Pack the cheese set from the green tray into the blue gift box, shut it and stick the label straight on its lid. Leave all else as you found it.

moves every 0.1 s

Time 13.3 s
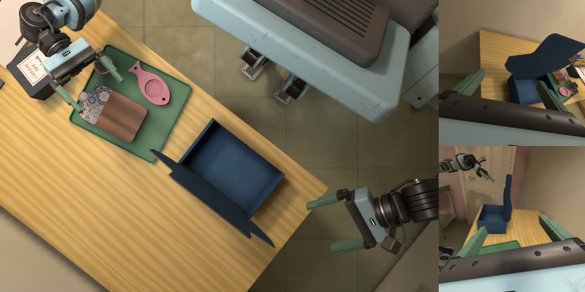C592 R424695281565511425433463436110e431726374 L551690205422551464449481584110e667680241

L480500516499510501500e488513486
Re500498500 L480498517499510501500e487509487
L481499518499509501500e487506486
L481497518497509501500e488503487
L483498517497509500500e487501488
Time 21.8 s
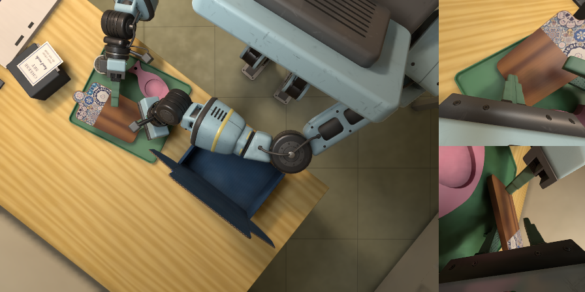C592 R417739281484533407527411464049e455748398 L430750264436574480471500596000e537701248

R499501500500500499496
hold
R499500499500500500496
hold
R500499499500500500496
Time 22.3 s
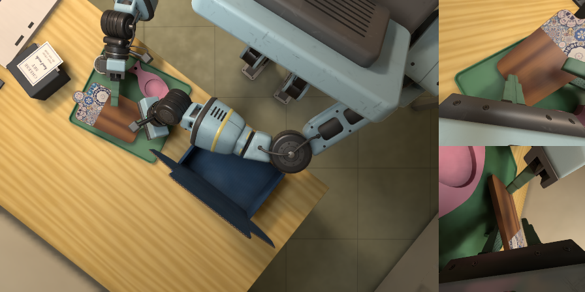C592 R417740281484533407527411463037e455748398 L430750264436574480471501596000e537701248

hold
R500500499500500500496
hold
R500500499500499500496
hold
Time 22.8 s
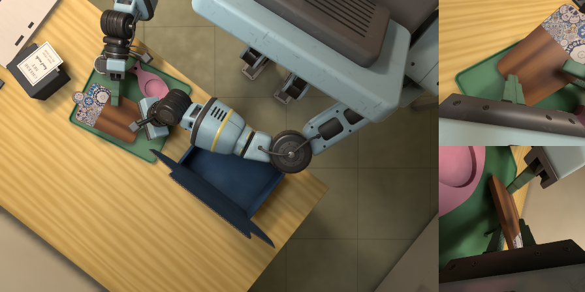C592 R417739281485534407527411463030e455747398 L430750264435574480471501596000e537701248

R499500499500500500496
hold
R500500499499500499496
hold
R500500499500500500496
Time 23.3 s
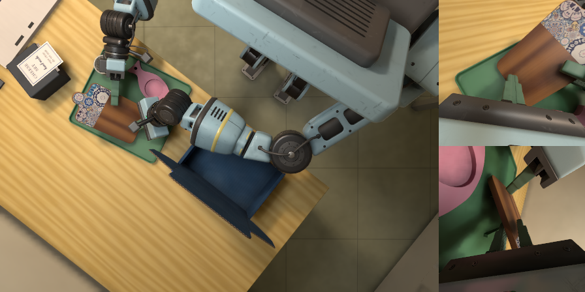C592 R417739281485533407527411464020e455747398 L430750264435574480470501596000e537701248

hold
R500500499500500499496
L499507502
R499501499500501499496 L499507502
L500502503
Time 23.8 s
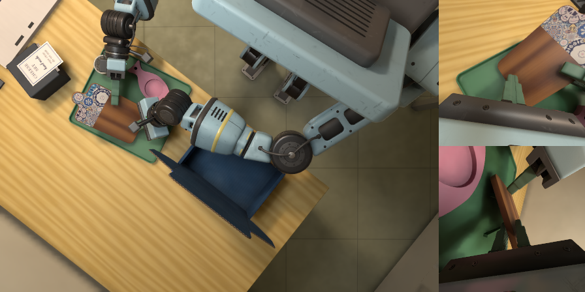C592 R417739281484532407527411464017e455747399 L430749263435573479470501596000e537701248

R499500499501500499496 L501494505
R499497498 L504479508e498484497
R500493498501501499496 L506464511
R499485499501501498500 L513458509
R499480498501502496497e493498490 L519459511
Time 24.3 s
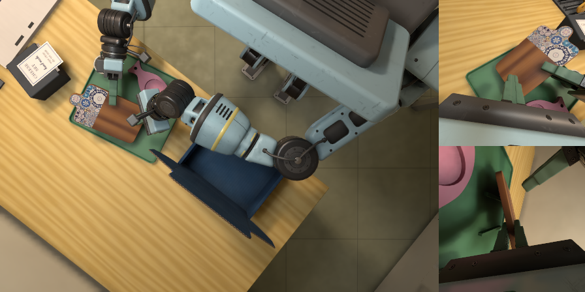C592 R416735281485534407525411463012e453746397 L434733268436574480471500596000e538692244

R499479499501503491500e494499488 L523462511
R501481501501505485497e493499488 L524466511
R501482502501505483500 L519475509
R501483501501505483500 L512485506
R501483501501505483500 L505493503
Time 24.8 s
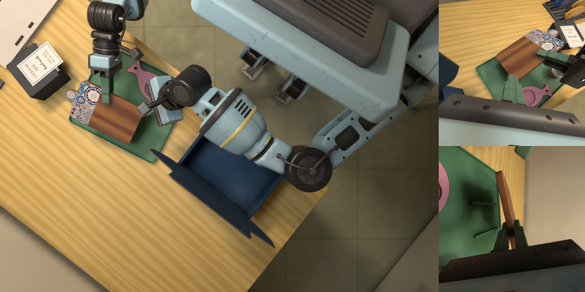C592 R417725281487541410495409459012e449745391 L444719272436574480471500596000e542684239

R501484501501505484500
R500488501501504489500
R500492501501502493500
R501496500500501496500 L500500500
hold
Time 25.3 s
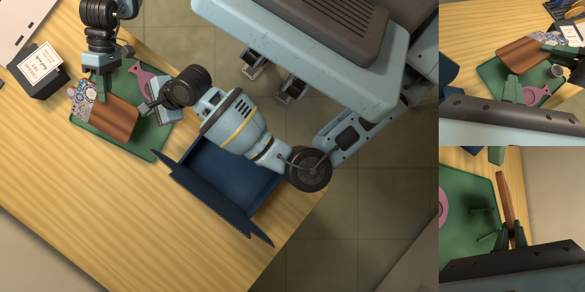C592 R417720281489545411478412458012e445743387 L444719272436574480471500596000e542684239

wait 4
R501500500
hold
hold
hold
R500500500500500500496 L507499497500500500540
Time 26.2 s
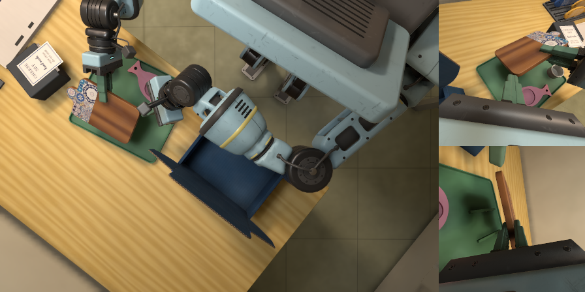C592 R417720281489544411479412458012e446743387 L444719272436574480471500596000e542684239

L515497492500500501540
L528495485500499501540
R501499500 L539494480500499501536
L545493477499500501500
L547493476499500501500e544496470
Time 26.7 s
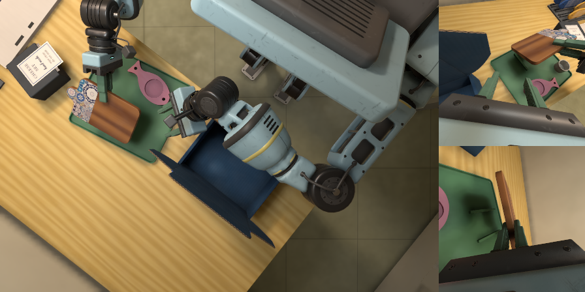C592 R417720281489545411479412458012e445743387 L460716264434573479470501596054e556684227

L547493475500500501500e546497473
L546495473500500501500e549499476
L545498471500500501500e552501479
L544498469500500501500e554502483
L542501468500500501500e557506486
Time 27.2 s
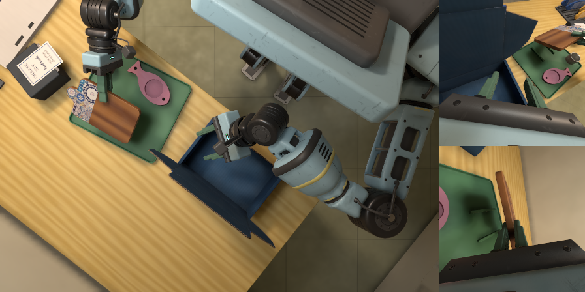C592 R417720281489545411479412458012e446743387 L485714249432571479470500595054e583684214

L541502466e559505491
L541503465500500501500e561504496
L541503465e561502501
R505498500502501499500 L541504466500500501500
R511495499504502497500 L540502465499500502500
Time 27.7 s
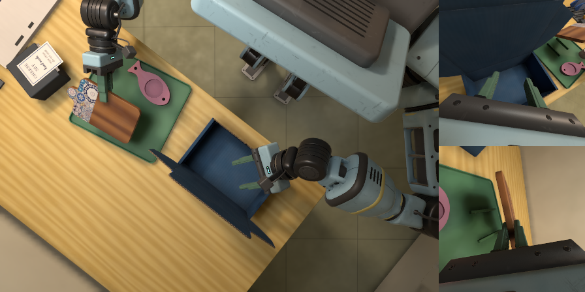C592 R418720281489546412478412457012e445742387 L508715230431569478470500596054e617686213

R520491497507503494500 L539501464499500502500
R527487496511503491500 L538499463499500502500
R532485496513504490500e481484469 L535496461499499504500
R534485496513505490500e483483463 L533493460499499505500
R535486494512505491500e487483459 L531490459498500506500
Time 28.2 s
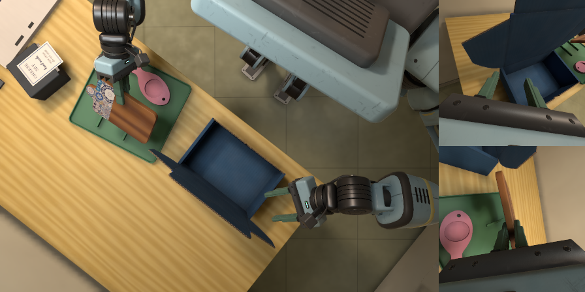C592 R433714280491565424461428443012e437735373 L529714209427564476470500595054e645687223

R536487490511503492500e487477462 L530487458498500507500
R538489484508502493500e485471468 L528486458498499507500
R540491479506502495500e485467471 L525487461498499506500
R541494474504501497500e491472467 L519490471498500504500
R541495470e498476463 L512493482499500503500
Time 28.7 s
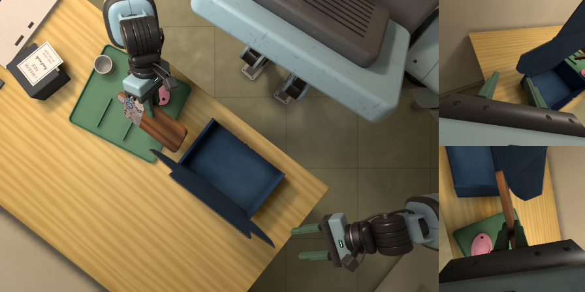C592 R454709270495576436451442435012e430720354 L543707188420554474469501595054e658685232

R542498467500500499500e506485458 L505498492
R542498466500500499500e510485457
R541499465500500499500e513484458 L500500500
R540499465e518488458
R540501465
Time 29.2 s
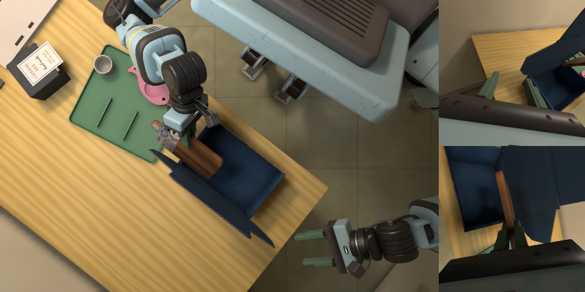C592 R476708251495577437450443435012e436712331 L544706186419553473469500595054e658685233

R540501465
R539500466
R537501469
R532501474
R526501478
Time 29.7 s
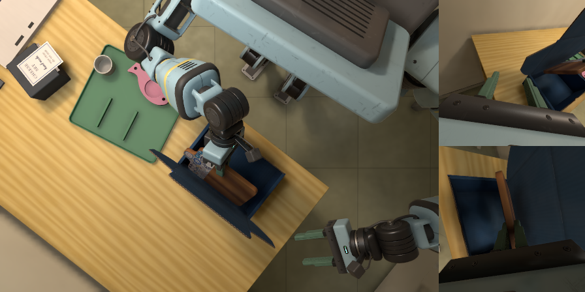C592 R497709234496577436450443435012e451708312 L544706186419553473469500595054e658685233

R518501485
R511501492
R505499497
hold
hold
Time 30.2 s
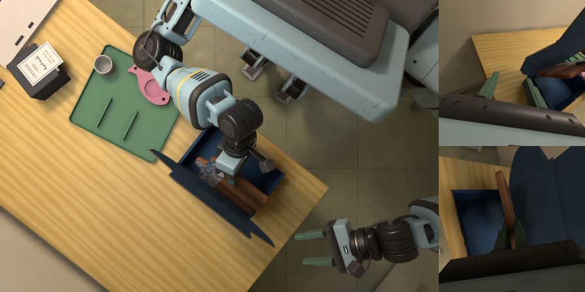C592 R502710229496577436450443435012e455707308 L544706186419553473469500595054e658685233

R500500500
R500501501
R497505504
R495510507500501500500
R495521505
R497530501e499520510
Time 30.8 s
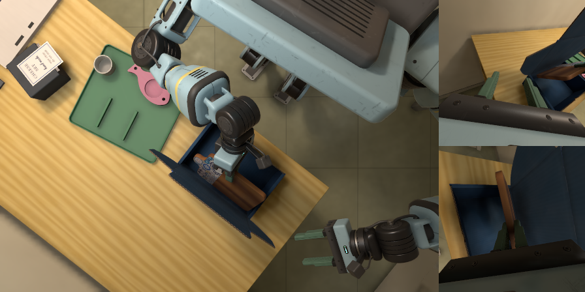C592 R501715231495577436449443435012e453710311 L544706186419553473469500595054e658685233

R498534498e501522510
R499533497
R499529497
R499523497
R498517496
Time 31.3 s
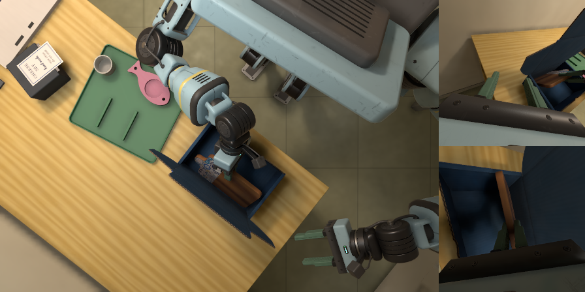C592 R500732230495577436449443435012e454720315 L544706186419553473469500595054e658685233

R498511495
R499506496
R500503498500500500540
R500501499500500500540
R500500499500500500540
